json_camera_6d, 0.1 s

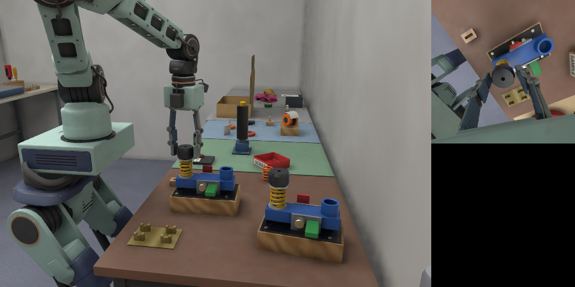R -86 16 1004, 0 95 30, 92 11 -37, 58. Base. Camera 483, -1 -96 -29
{"arm": {"position": [-0.086, 0.016, 1.004], "rotation": [0.384, -0.274, 0.882, 0.923, 0.113, -0.367], "gripper": 0.058}, "base": [0.000, 0.000, 0.000]}

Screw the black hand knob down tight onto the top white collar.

{"arm": {"position": [-0.085, 0.016, 1.004], "rotation": [-0.068, -0.294, 0.953, 0.998, -0.020, 0.065], "gripper": 0.059}, "base": [0.000, 0.000, 0.000]}
